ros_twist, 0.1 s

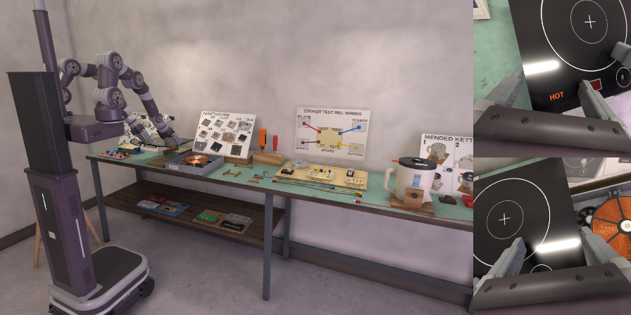R 540 -142 150, 61 3 -79, -2 -100 -5, 94. L 507 45 144, 39 -33 -86, -35 -92 19, 94. Base. Camera -833 -1296 575, 85 43 -29, 45 -90 -1

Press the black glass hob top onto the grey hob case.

right_twist: {linear: {x: 0.000, y: 0.000, z: 0.000}, angular: {x: 0.00, y: 0.00, z: 0.00}}
right_gripper: {position: 0.094}
left_twist: {linear: {x: 0.000, y: 0.000, z: 0.000}, angular: {x: 0.00, y: 0.00, z: 0.00}}
left_gripper: {position: 0.094}
cmd_vel: {linear: {x: -0.003, y: -0.040}, angular: {z: 0.00}}
